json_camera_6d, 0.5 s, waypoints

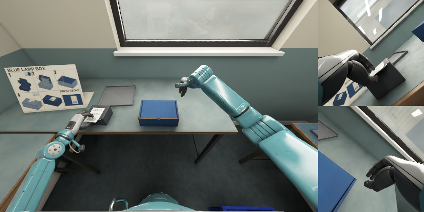R 137 -77 637, -7 62 78, 1 -78 62, 12, tips 15 33 124, 21 60 126, 4 61 126. L -395 77 611, 4 0 100, -5 100 0, 18, tips 15 -31 124, 21 -63 125, 4 -65 125. Base. Head 0 46. Camera 578, 0 -69 -72
{"right": {"position": [0.137, -0.077, 0.637], "rotation": [-0.997, -0.050, -0.053, 0.006, -0.783, 0.622], "gripper": 0.012, "thumb": [0.015, 0.033, 0.124], "index": [0.021, 0.060, 0.126], "middle": [0.004, 0.061, 0.126]}, "left": {"position": [-0.395, 0.077, 0.611], "rotation": [0.998, 0.049, -0.045, -0.049, 0.999, 0.001], "gripper": 0.018, "thumb": [0.015, -0.031, 0.124], "index": [0.021, -0.063, 0.125], "middle": [0.004, -0.065, 0.125]}, "base": [0.000, 0.000, 0.000], "head": [0.000, 0.804]}

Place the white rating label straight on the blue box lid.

{"right": {"position": [0.137, -0.078, 0.637], "rotation": [-0.997, -0.044, -0.059, -0.002, -0.785, 0.619], "gripper": 0.012, "thumb": [0.015, 0.034, 0.124], "index": [0.021, 0.060, 0.126], "middle": [0.004, 0.061, 0.125]}, "left": {"position": [-0.395, 0.074, 0.602], "rotation": [0.998, 0.049, -0.045, -0.049, 0.999, 0.001], "gripper": 0.003, "thumb": [0.015, -0.038, 0.125], "index": [0.021, -0.055, 0.125], "middle": [0.004, -0.056, 0.125]}, "base": [0.000, 0.000, 0.000], "head": [0.000, 0.804]}
